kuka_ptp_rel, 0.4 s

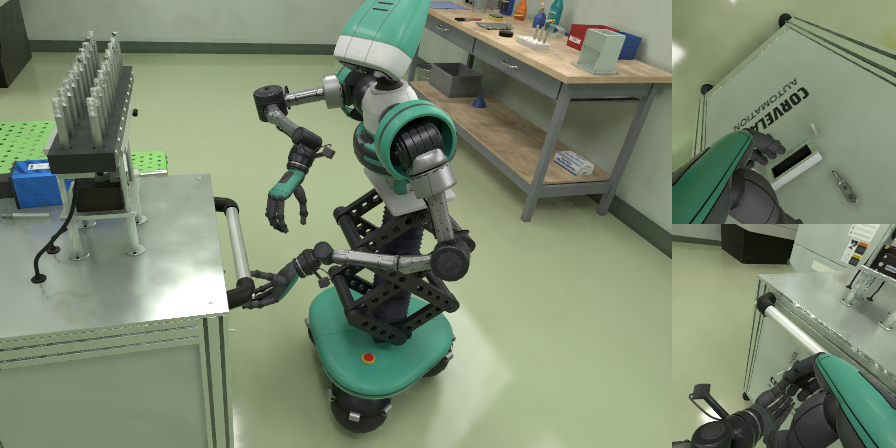R joints 89 17 -89 120 -136 69 -94, 363 169 321, -16 30 -94, 88 47 0, 47, tips 15 16 125, 21 78 126, 4 78 126, -12 78 122, -27 80 110. L joints -10 30 -23 116 147 38 60, 485 214 156, 99 2 13, -13 0 99, 89, tips 14 4 125, 21 -98 126, 4 -101 125, -13 -99 122, -27 -96 106. Torso joints 167. Camera 602 1277 1041, -26 -81 -53, -96 26 8

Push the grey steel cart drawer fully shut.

R: PTP_REL {A1 -0.05, A2 -0.03, A3 -0.06, A4 -0.05, A5 -0.08, A6 -0.02, A7 0.03}
R: GRIP(47.6)
L: PTP_REL {A1 -4.08, A2 -0.30, A3 0.66, A4 2.20, A5 -3.21, A6 -0.59, A7 1.49}
L: GRIP(88.3)
